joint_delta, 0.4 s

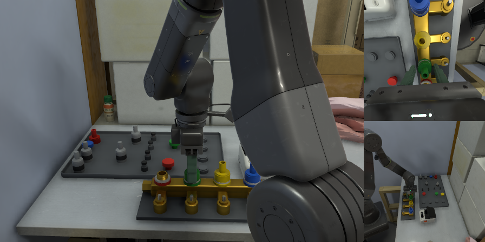R joints -13 31 112 0 38 124, 422 17 825, -1 0 -100, -93 36 1, 47. Torso joints 390. Base. Camera -186 249 1228, 87 -30 -39, -33 -94 -1

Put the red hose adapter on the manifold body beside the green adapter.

R493434472490593445500 B500500500
